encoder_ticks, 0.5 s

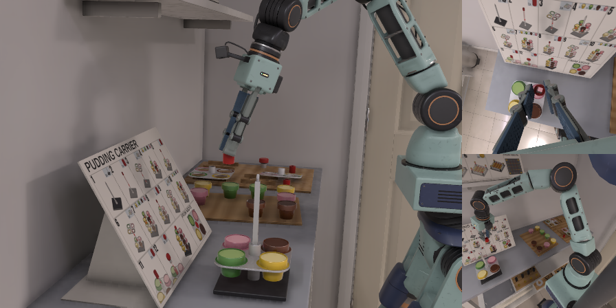R joints -1 29 50 93 -37 53 40, 511 340 274, 32 13 -94, 39 -92 0, 23. Torso joints 406. Base. Camera 368 1407 474, 13 -97 -20, -99 -14 3
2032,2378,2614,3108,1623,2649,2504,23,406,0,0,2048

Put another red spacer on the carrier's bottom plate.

2063,2296,2679,3185,1688,2631,2445,13,406,0,0,2048
